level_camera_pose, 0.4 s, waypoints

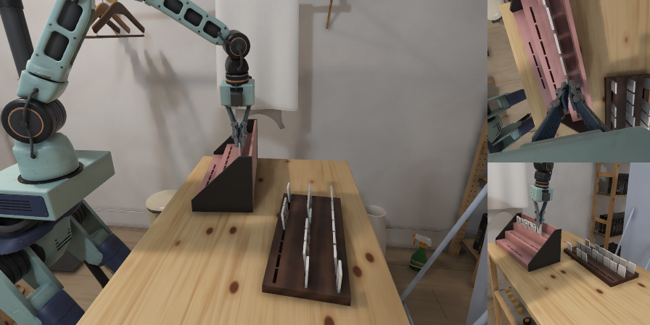R -20 301 904, 1 99 14, 100 0 -7, 4. Base. Camera 482, -1 38 92, 100 3 0
R495575476501599514600500493004 B500500500

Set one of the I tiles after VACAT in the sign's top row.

R495579476501599514600500493000
